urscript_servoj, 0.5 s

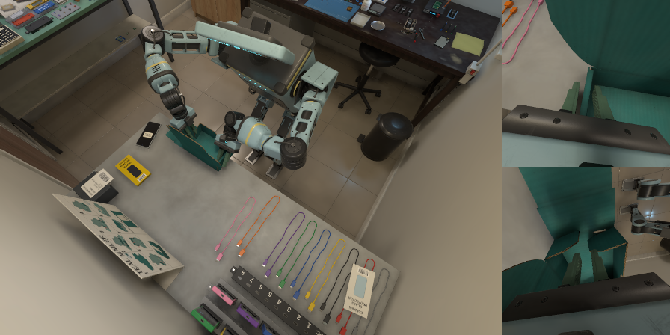R joints 143 38 -109 106 -68 67 -32, 498 -122 919, -1 25 -97, -100 -6 0, 20. L joints 126 22 -102 122 -136 97 -79, 524 78 889, 72 14 -68, 6 -99 -14, 25. Torso joints 341. Base. Camera 840 504 1883, -34 -27 -90, -61 79 -1
servoj([2.4947, 0.6620, -1.9055, 1.8469, -1.1833, 1.1779, -0.5499]) # right
rq_move(209) # right
servoj([2.1981, 0.3905, -1.7811, 2.1293, -2.3740, 1.6930, -1.3758]) # left
rq_move(196) # left
set_torso([0.341])
set_base([0.000, 0.000, 0.0000])

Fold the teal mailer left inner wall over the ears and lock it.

servoj([2.4925, 0.6615, -1.9065, 1.8460, -1.1843, 1.1760, -0.5505]) # right
servoj([2.3101, 0.3595, -1.5759, 1.9227, -1.7667, 1.7416, -1.5925]) # left
rq_move(254) # left
set_base([0.000, 0.000, 0.0005])
